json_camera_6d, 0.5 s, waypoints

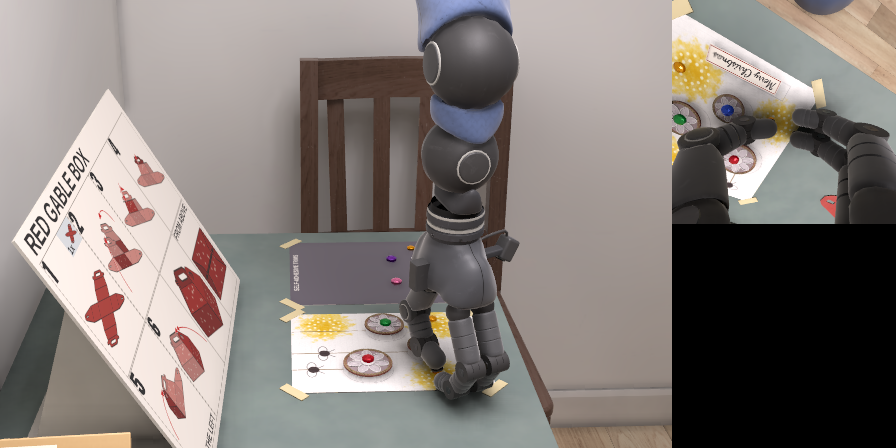R 121 169 1116, -1 91 42, 47 38 -80, 16, tips 0 -20 157, 15 19 161, -15 18 160. Base. Camera 1426, 1 -91 -42
{"arm": {"position": [0.121, 0.169, 1.116], "rotation": [0.882, -0.191, 0.431, 0.471, 0.379, -0.797], "gripper": 0.016, "thumb": [0.000, -0.020, 0.157], "index": [0.015, 0.019, 0.161], "middle": [-0.015, 0.018, 0.160]}, "base": [0.000, 0.000, 0.000]}

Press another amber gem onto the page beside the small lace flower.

{"arm": {"position": [0.123, 0.141, 1.132], "rotation": [0.886, -0.191, 0.422, 0.463, 0.378, -0.801], "gripper": 0.017, "thumb": [0.000, -0.020, 0.159], "index": [0.015, 0.019, 0.161], "middle": [-0.015, 0.018, 0.160]}, "base": [0.000, 0.000, 0.000]}
